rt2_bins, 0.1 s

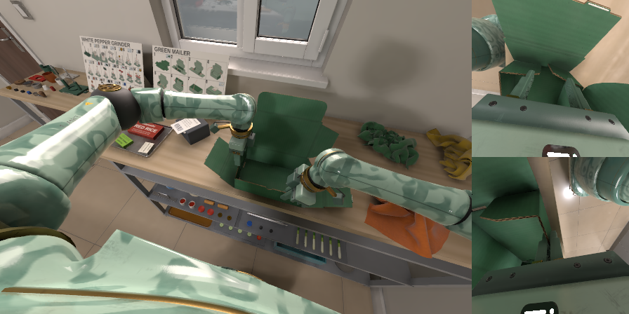R 399 -63 55, 1 35 -94, -100 1 0, 3. L 496 119 88, 2 0 -100, 100 0 2, 62. Base. Head 17 52. Camera 122 22 563, 60 18 -78, 29 -96 0

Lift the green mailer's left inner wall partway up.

0 128 128 128 128 128 128 255 123 128 127 128 128 128 111 128 128 128 128 128
